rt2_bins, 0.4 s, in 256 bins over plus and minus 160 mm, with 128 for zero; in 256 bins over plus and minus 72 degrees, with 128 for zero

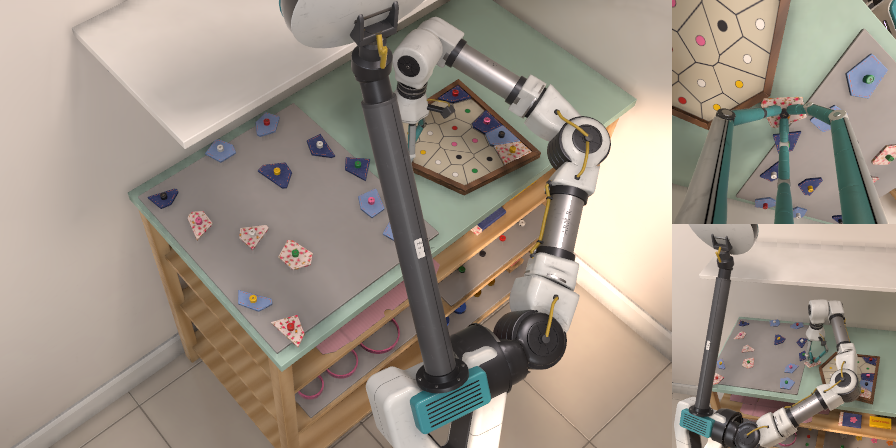R 696 -228 60, -3 6 -100, -29 96 7, 10, tips 0 -11 199, 10 6 199, -11 6 199. Base. Camera -278 423 1445, 52 -26 -81, -45 -89 0

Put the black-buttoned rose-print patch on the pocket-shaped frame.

0 104 40 128 128 128 158 255 128 128 128 128 128 128 128 128 128 128 128 128
